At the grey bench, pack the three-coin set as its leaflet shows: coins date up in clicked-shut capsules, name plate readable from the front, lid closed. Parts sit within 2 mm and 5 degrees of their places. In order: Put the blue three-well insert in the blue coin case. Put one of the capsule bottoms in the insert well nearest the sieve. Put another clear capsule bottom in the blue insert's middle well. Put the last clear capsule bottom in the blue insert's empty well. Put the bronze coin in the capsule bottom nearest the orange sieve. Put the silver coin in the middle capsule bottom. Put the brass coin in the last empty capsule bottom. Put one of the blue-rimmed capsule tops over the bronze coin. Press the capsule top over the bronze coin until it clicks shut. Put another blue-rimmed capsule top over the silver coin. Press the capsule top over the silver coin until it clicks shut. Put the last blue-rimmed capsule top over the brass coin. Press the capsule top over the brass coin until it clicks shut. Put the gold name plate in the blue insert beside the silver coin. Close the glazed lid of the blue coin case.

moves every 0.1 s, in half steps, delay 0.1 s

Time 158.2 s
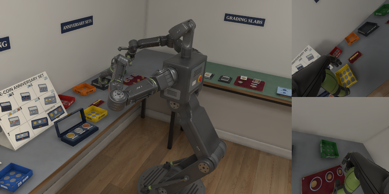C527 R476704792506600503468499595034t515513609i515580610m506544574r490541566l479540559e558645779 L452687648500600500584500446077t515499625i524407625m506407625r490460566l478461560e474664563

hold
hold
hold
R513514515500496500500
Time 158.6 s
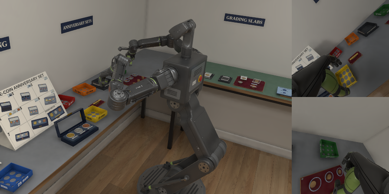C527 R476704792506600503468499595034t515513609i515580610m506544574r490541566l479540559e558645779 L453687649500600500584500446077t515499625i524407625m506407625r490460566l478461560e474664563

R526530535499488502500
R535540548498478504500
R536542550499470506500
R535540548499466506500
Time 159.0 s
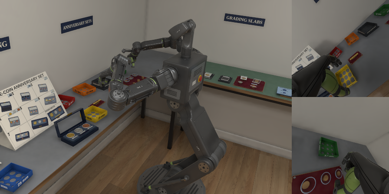C527 R481711800504600503458499591034t515513609i515580610m506544574r490541566l479540559e564648782 L453687649500600500584500446077t515499625i524407625m506407625r490460566l478461560e474664563

R532540544498466504500
R531544546498466504500
R531550546497470505500
R521550530498482504500
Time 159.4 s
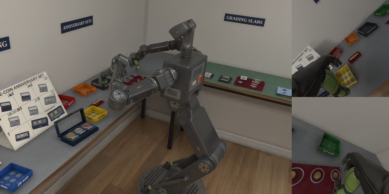C527 R487721810501600502436499577034t515513609i515580610m506544574r490541566l479540559e577653786 L453687649500600500584500446077t515499625i524407625m506407626r490460566l478461560e474664563

R510542511
R502530501502498501500
R501516498
R502506496
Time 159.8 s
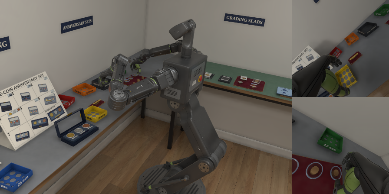C527 R489729813499600502432498573034t515513609i515580610m506544574r490541566l479540560e580657787 L453687649500600500584500446077t515499625i524407625m506407626r490460566l478461560e474664563

R501500498
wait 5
R501496498
hold
hold
hold
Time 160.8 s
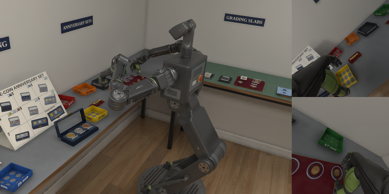C527 R489730812499600502432498573034t515513609i515580610m506544574r490541566l479540560e579658787 L453687649500600500584500446077t515499625i524407625m506407625r490460566l478461560e474664563

R503508499
R503518499
R503522499
R502518501
R502510501
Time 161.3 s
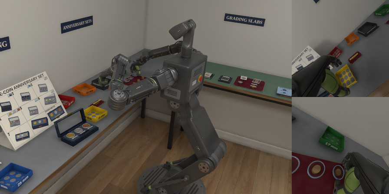C527 R489733812499600502432498573034t515513609i515580610m506544574r490541566l479540560e579659787 L453687649500600500584500446077t515499625i524407625m506407625r490460566l478461560e474664563

R503504499
hold
hold
hold
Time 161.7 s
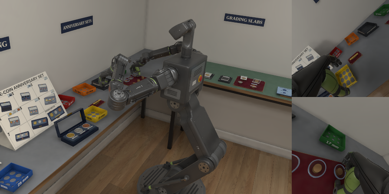C527 R489735812499600502432498573034t515513609i515580610m506544574r490541566l479540560e578660786 L453687649500600500584500446077t515499625i524407625m506407625r490460566l478461560e474664563

Rt502510497i502490498
Rt500502500i500497499
Rt501503498i501497498
Rt500501498
Rt500504498i500497498m500500499r500500499l500500499
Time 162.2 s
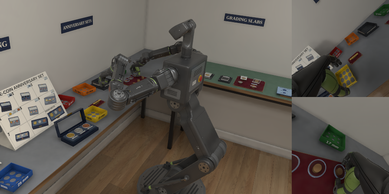C527 R489735812499600502432498573027t516517608i516576608m506544574r490541566l479540560e579660786 L453687649500600500584500446077t515499625i524407625m506407626r490460566l478461560e474664563

Rt500506498i500495498m500500497r500500497l500500497
Rt500504499
Rt501505499i501495499m500500497r500500497
Rm500500497r500500497l501501498
Rt500505499m500500497l501501498
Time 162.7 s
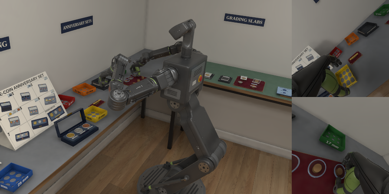C527 R489735812499600502432498573026t516519607i516575608m506544571r490541563l479540557e579660786 L453687649500600500584500446077t515499625i524407625m506407626r490460566l478461560e474664563

Rm500500497r500500497l501501498
R500494500m500500497r500500497l500500498
R501486498
R501472498m500500497r500501497l500500498
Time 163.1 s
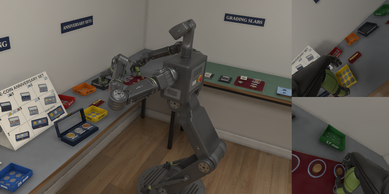C527 R489735812499600502432498573026t516519607i517575608m506544567r490541560l479541554e579660786 L453687649500600500584500446077t515499625i524407625m506407626r490460566l478461560e474664563

R503456499
R501442489499504502500
R496432467497510501500m500501498r499501499l500501499
R492432447498518499500e490466497
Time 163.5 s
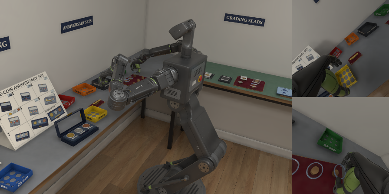C527 R489727812499600502433498574026t516519607i517575608m507544564r490541557l479541552e580657787 L453687649500600500584500446077t515499625i524407625m506407625r490460566l478461560e474664563

R490442433501524498500e476468495
R490452429501530498500e466474492
R490458429500532500500
R489458430498530499500
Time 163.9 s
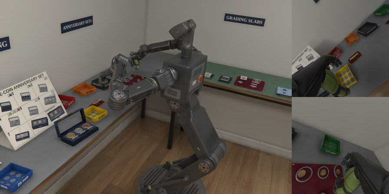C527 R487714799499600502447498585026t516519607i517575608m507545563r490542557l478542552e576651786 L453687649500600500584500446077t515499625i524407625m506407626r490460566l478461560e474664563

R490458429498526499500
R492462438498518499500
R495474455500508500500
R499484475500504500500
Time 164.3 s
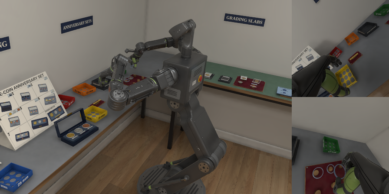C527 R485706785500600501464499593026t516519607i517575608m507545563r490542556l478542552e568646783 L453687649500600500584500446077t515499625i524407625m506407625r490460566l478461560e474664563

R501492489
hold
hold
hold
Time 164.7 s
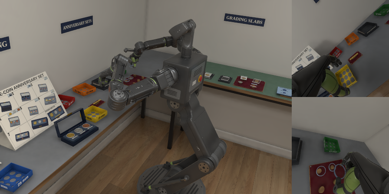C527 R484704781500600501465499594026t516519607i517575608m507545563r490542556l478542552e566645783 L453687649500600500584500446077t515499625i524407625m506407625r490460566l478461560e474664563

hold
R504498502
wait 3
B500502503
B499509511
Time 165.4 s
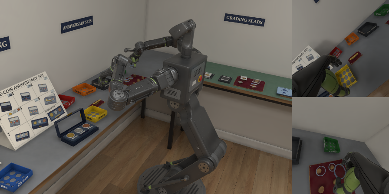C527 R484704781500600501465499594026t516519607i517575608m507545563r490542556l478542552e566646783 L453687649500600500584500446077t515499625i524407625m506407625r490460566l478461560e474664563

B498518524
R499496493 B496528537
B495537549
B493545558
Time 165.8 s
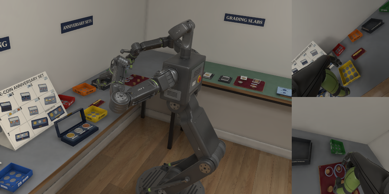C527 R474705771499600500459499591026t516519607i517575608m507545563r490542556l478542552e555645776 L451686636500600499587500452077t515499625i524407625m506407626r490460566l478461560e478664551

B492550566
B491554572
B490557576
B490558577
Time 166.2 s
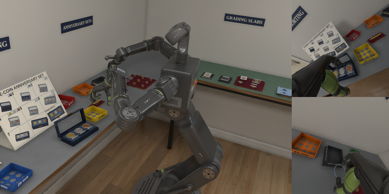C527 R446704729500600501443499582026t516519607i517575608m507545563r490542556l478542552e525645751 L449687593500600500595500469077t515499625i524407625m506407625r490460566l478461560e492664515

B490557576
B490555574
B491551568
B492546561
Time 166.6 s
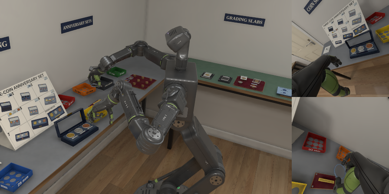C527 R424704675499600501426499567026t516519607i517575608m507545563r490542556l478542552e497645715 L458687543500600500600500491077t515499625i524407625m506407625r490460566l478461560e517664478

B494539552
B496530541
B497521529
B499512516
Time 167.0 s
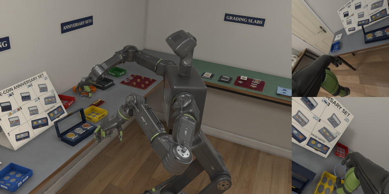C527 R417704635499600501416499554026t516519607i517575608m507545563r490542556l478542552e482646686 L471687510500600500600500507077t515499625i524407625m506407626r490460566l478461560e539664455

hold
hold
hold
hold
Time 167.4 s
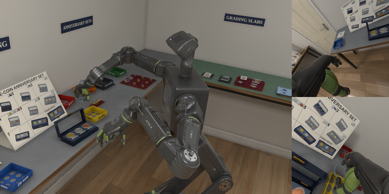C527 R416704629499600501414499552026t516519607i517575608m507545563r490542556l478542552e480646681 L474687506500600500599500510077t515499625i524407625m506407625r490460566l478461560e543665452

hold
hold
hold
hold
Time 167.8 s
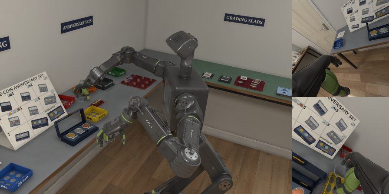C527 R416704629499600501414499552026t516519607i517575608m507545563r490542556l478542552e479646681 L474687505500600500599500510077t515499625i524407625m506407626r490460566l478461560e544664452

hold
R521506484500502500500
R542516463500508500500
R563524444500518500500
